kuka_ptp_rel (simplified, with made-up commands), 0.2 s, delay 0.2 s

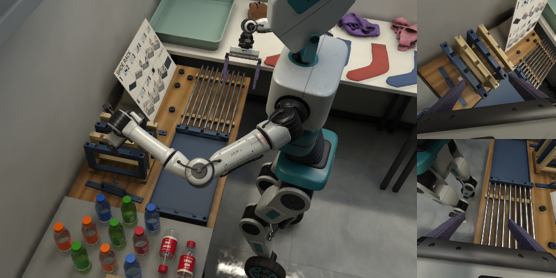R joints 17 71 -29 114 -81 77 -71, 343 -258 852, -8 51 -85, 99 15 0, 128. L joints 64 49 -47 70 -90 87 -6, 587 306 944, 18 -45 -87, -37 -85 36, 128. Torso joints 365. Base. Camera -28 1222 2174, 21 -63 -75, -93 -37 4

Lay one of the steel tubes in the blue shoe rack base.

R: PTP_REL {A1 0.08, A2 0.02, A3 0.03, A4 0.07, A5 0.04, A6 0.09, A7 0.10}
L: PTP_REL {A1 6.82, A2 -6.18, A3 -7.75, A4 -4.69, A5 -2.46, A6 0.39, A7 10.11}
